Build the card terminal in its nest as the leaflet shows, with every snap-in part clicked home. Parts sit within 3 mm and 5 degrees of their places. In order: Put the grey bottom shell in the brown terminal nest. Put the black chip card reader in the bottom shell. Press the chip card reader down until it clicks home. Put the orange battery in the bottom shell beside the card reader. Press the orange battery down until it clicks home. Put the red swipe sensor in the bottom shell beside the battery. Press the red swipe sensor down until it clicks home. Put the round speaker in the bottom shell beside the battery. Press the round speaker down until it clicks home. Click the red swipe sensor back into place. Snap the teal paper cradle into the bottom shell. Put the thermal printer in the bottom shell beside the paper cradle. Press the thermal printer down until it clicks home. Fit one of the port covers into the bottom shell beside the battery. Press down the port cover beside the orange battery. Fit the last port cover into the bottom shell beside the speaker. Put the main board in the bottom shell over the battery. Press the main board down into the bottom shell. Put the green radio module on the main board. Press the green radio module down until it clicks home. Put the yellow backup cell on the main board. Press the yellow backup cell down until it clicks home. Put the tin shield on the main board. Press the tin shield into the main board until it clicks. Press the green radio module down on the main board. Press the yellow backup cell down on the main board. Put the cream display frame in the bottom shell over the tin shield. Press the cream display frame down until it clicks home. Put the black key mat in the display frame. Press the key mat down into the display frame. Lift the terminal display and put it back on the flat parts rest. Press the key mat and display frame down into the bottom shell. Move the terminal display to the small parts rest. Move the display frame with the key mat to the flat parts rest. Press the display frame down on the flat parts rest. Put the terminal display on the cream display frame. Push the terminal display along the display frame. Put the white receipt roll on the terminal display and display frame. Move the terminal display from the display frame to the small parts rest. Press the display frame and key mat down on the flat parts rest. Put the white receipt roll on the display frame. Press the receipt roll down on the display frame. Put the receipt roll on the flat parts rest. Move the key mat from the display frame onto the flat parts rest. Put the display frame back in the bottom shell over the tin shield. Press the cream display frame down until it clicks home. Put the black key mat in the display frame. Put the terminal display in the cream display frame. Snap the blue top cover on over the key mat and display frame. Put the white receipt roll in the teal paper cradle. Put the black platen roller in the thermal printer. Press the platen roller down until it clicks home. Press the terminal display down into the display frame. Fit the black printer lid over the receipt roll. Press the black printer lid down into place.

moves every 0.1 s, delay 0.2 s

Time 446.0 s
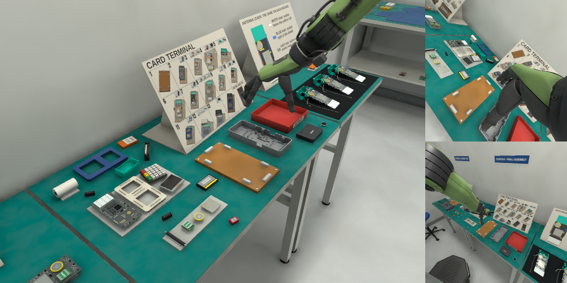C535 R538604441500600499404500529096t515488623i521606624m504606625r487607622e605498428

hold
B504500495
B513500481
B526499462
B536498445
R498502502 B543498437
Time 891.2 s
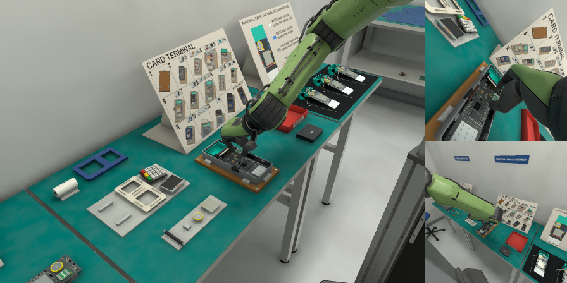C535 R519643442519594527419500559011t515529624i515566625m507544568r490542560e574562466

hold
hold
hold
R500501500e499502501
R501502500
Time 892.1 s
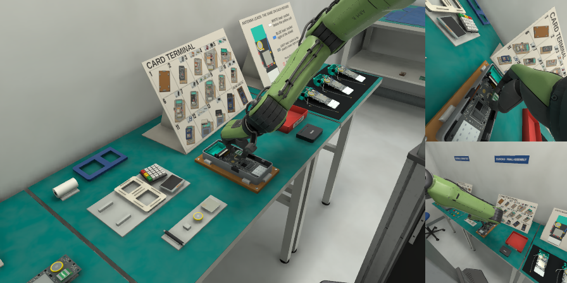C535 R519644441519594527419500559011t515529624i515566625m507544568r490542560e574564466

hold
Rt500502500i500498500
Rt500501500i500499500
Rt500499500i500501500
Rt500497500i500502500
Rt500496500i500504500
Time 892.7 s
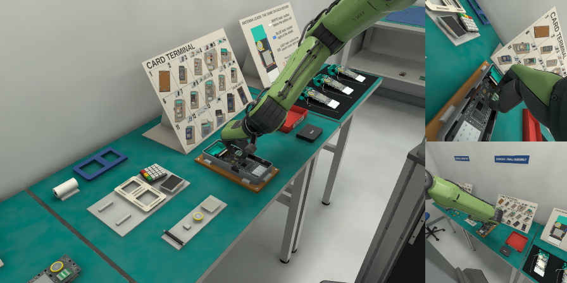C535 R519645442519594527419499559011t515529624i515567625m507544568r490542560e574564466

hold
Rt500497500m500500502r500499503
Rm500500505r500499504
Rm500500502r500499504
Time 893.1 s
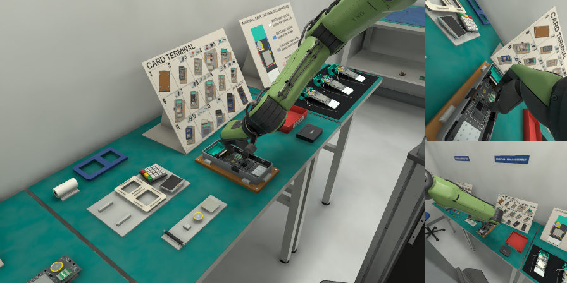C535 R519645442519594527419499559017t514525625i515570625m507544568r490542560e574564466

Rm500500502r500500503
Rm500500502r500500502
hold
Rm499500502
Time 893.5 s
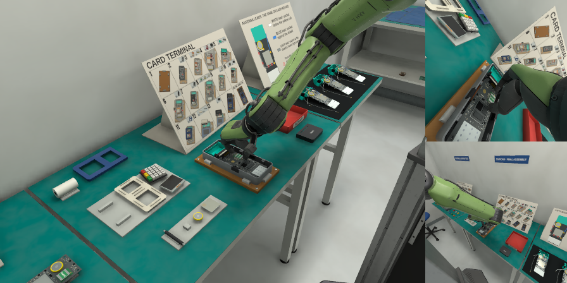C535 R519645442519594527419499559019t514523624i515571625m507543572r490540566e574564466

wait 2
R501498500t501499500
R501496500t501505500i500496500
R501496500501500501500i500495500
Rt500502500i500497500
R500500500500500500500t500505499i501495499r500500499
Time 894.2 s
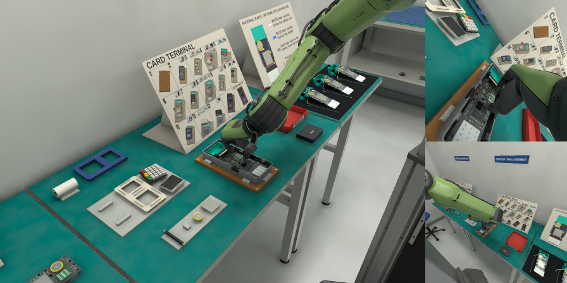C535 R519644441519594527419499559018t515524624i515571625m506543574r490540566e574564466

R500500500t500503500i500496500r500499500
Rt500504500i500496500r500500501
Rt500503500i500497500r500500501
Rt499500500i500499500
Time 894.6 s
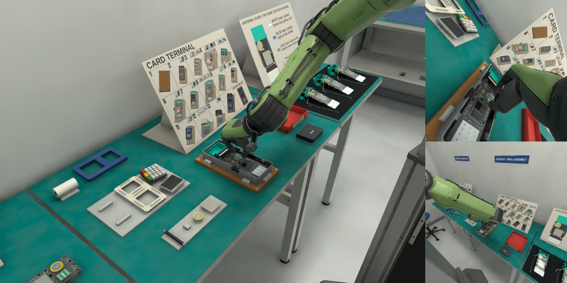C535 R519644442519594528419499559009t515530624i516565625m506543574r490540565e574564466

Rt500504499i500495499m500501500r500500499
Rt500502500i500497500m500501501
Ri500498499
Rt500506499i500495499m500500498r500500498
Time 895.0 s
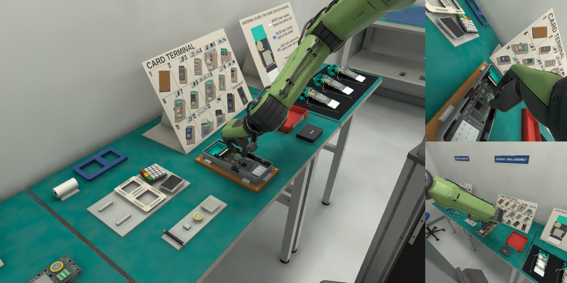C535 R519643442519594528419499559004t515533624i516561625m506544574r490540566e574563467

Rt500501500i500499500m500499500r500500501
Rt500503499i500497499m500500499r500500499
Rt500502501i500499501m500500501r500500501
R500500500
Rt500502501i500499501
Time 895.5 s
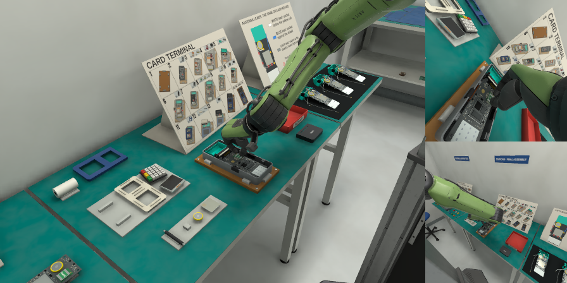C535 R519643442519594528419499559000t515536624i516557624m506543573r490540565e574563467

Rt499504500i500496500
Rt500505500i501495500
Rt500504500i501495500
Rt501505499i501496499
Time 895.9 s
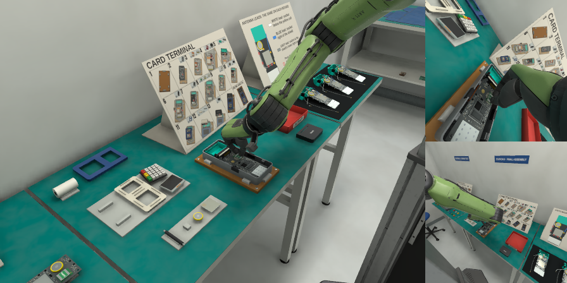C535 R519644442519594528419499559000t515539625i516556626m506544574r490540566e574563467

Rt501510497i502491497m500500498r500500498
Rt501514495i502487495m500500497r500500497
Rm500500497r500500497
R500500500m500500497r500500497
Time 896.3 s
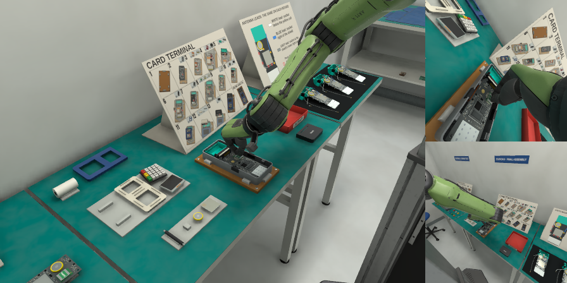C535 R519644442519594528419499559000t515542625i517553626m506544573r490540565e574563467

R500501500m500500497r500500497
R500503500m500500497r500500497e500503500
R500504500m500500497r500501497
R500504500m500500497r500501497e500505501
R500504500m500500497
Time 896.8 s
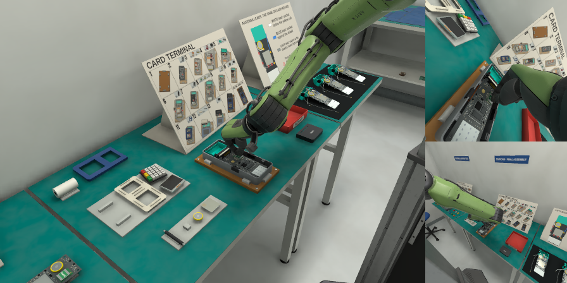C535 R519644442519594528419499559000t515543625i517553626m506544568r490540560e574564466

R500506500m500500497r500501498e500505500
R499500501m500501498e500499500
Rm500501498r500501499
Rr500501499
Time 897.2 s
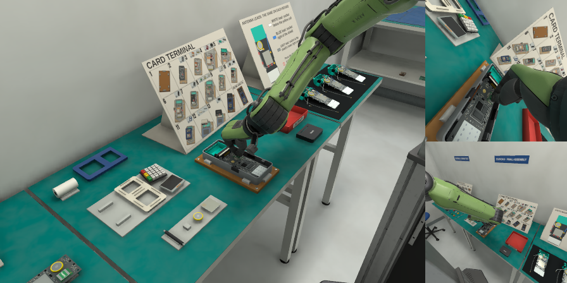C535 R519644441518594528419498559000t514543625i516553626m506544564r490542557e573565467

hold
hold
R501499499
R500493500e500493500
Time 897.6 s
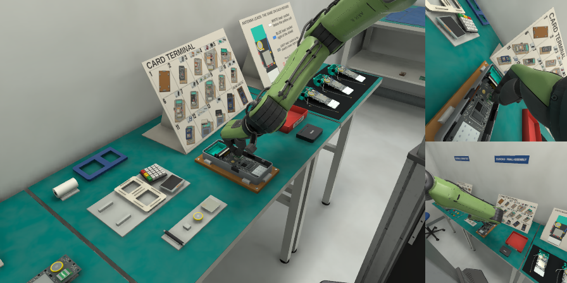C535 R519644442518594528419499559000t514543624i517553626m506545563r490543556e574564466

R500485500e500485500
R500481500e500482500
R500485500e500486500
R500493500
